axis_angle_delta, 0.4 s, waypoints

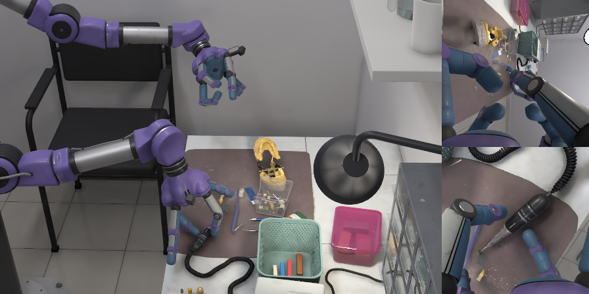R 674 -432 27, 30 -25 -92, -71 58 -39, 42, tips 0 -30 179, 145 0 159, 0 31 178, -146 0 158. L 816 -34 182, 30 -90 -33, 65 -7 76, 15, tips 0 1 179, 34 0 132, 0 -34 132, -34 0 132. Camera 533 -1718 1186, 12 81 -57, 99 -16 -2

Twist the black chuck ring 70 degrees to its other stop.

right position: 0.0 0.0 3.0; gripper: 4.5; thumb: 0.0 0.1 -0.1; index: 0.2 0.0 -0.2; middle: 0.0 0.2 0.1; ring: 0.0 0.0 0.0
left position: 0.0 0.0 0.0; gripper: 1.5; thumb: 0.0 0.0 0.0; index: 0.0 0.0 0.1; middle: 0.0 0.0 0.0; ring: 0.0 0.0 0.0
